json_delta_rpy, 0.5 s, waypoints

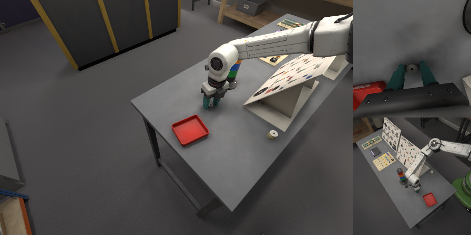R 783 -239 17, 0 0 -100, -19 -98 0, 42. Base. Head -36 54. Camera 501 152 545, 48 -34 -81, -59 -81 0

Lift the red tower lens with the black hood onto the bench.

{"arm": {"position": {"x": -1.1, "y": -23.7, "z": 102.2}, "rotation": {"roll": -5.5, "pitch": -24.5, "yaw": -22.3}, "grip": 0.76}, "base": {"forward": 0.1, "left": 0.2, "turn_left": 0.0}, "head": {"pan": 0.1, "tilt": 0.0}}
